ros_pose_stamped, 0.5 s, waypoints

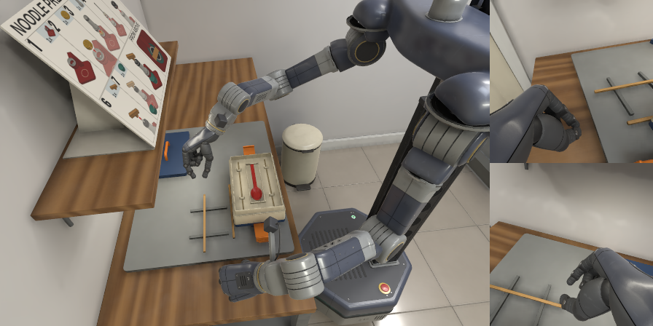R 609 28 927, 4 44 -90, 99 -10 -1, 7, tips 16 31 124, 15 63 126, 7 43 74, -10 40 66, -21 39 60. L 533 283 839, 8 -50 -86, -99 -13 -2, 0, tips 16 -39 124, 18 -50 125, 6 -44 68, -10 -42 60, -21 -40 54. Base. Camera 502 597 1534, -3 -70 -72, -99 10 -5
right_pose: {position: {x: 0.6087, y: 0.0282, z: 0.9267}, orientation: {x: -0.724, y: -0.652, z: -0.165, w: 0.152}}
right_gripper: {position: 0.0072}
right_thumb: {thumb_x: 0.0156, thumb_y: 0.0309, thumb_z: 0.1239}
right_index: {index_x: 0.0152, index_y: 0.0633, index_z: 0.1256}
right_middle: {middle_x: 0.0066, middle_y: 0.0429, middle_z: 0.0738}
right_ring: {ring_x: -0.0097, ring_y: 0.0405, ring_z: 0.0662}
right_little: {little_x: -0.0210, little_y: 0.0388, little_z: 0.0598}
left_pose: {position: {x: 0.5327, y: 0.2834, z: 0.8389}, orientation: {x: 0.723, y: -0.638, z: 0.203, w: 0.169}}
left_gripper: {position: 0.0000}
left_thumb: {thumb_x: 0.0156, thumb_y: -0.0387, thumb_z: 0.1242}
left_index: {index_x: 0.0179, index_y: -0.0496, index_z: 0.1252}
left_middle: {middle_x: 0.0063, middle_y: -0.0439, middle_z: 0.0678}
left_ring: {ring_x: -0.0095, ring_y: -0.0417, ring_z: 0.0605}
left_little: {little_x: -0.0210, little_y: -0.0401, little_z: 0.0545}
base: {forward: 0.0000, left: 0.0000, turn_left: 0.000}

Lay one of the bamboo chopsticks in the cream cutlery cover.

right_pose: {position: {x: 0.6085, y: 0.1143, z: 0.8591}, orientation: {x: -0.726, y: -0.650, z: -0.168, w: 0.149}}
right_gripper: {position: 0.0074}
right_thumb: {thumb_x: 0.0156, thumb_y: 0.0308, thumb_z: 0.1240}
right_index: {index_x: 0.0154, index_y: 0.0629, index_z: 0.1254}
right_middle: {middle_x: 0.0066, middle_y: 0.0433, middle_z: 0.0733}
right_ring: {ring_x: -0.0098, ring_y: 0.0405, ring_z: 0.0663}
right_little: {little_x: -0.0216, little_y: 0.0387, little_z: 0.0597}
left_pose: {position: {x: 0.5306, y: 0.2636, z: 0.8848}, orientation: {x: 0.773, y: -0.621, z: 0.117, w: 0.061}}
left_gripper: {position: 0.0003}
left_thumb: {thumb_x: 0.0155, thumb_y: -0.0436, thumb_z: 0.1222}
left_index: {index_x: 0.0179, index_y: -0.0485, index_z: 0.1251}
left_middle: {middle_x: 0.0063, middle_y: -0.0439, middle_z: 0.0688}
left_ring: {ring_x: -0.0105, ring_y: -0.0408, ring_z: 0.0617}
left_little: {little_x: -0.0210, little_y: -0.0401, little_z: 0.0555}
